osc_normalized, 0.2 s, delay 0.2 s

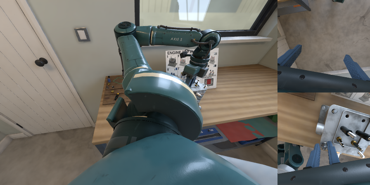R -110 -505 176, 1 0 -100, -65 -76 0, 19. L 488 53 224, 0 0 -100, 0 100 0, 110. Base. Head -77 40. Camera 48 -83 454, 17 -75 -64, -98 -22 0

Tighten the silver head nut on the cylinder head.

[-0.005, -0.004, 0.001, -0.001, 0.015, 0.662, 0.65, 0.000, 0.000, 0.000, 0.000, 0.000, 0.000, -1.00, 0.000, 0.000, 0.000, 0.000, 0.000]
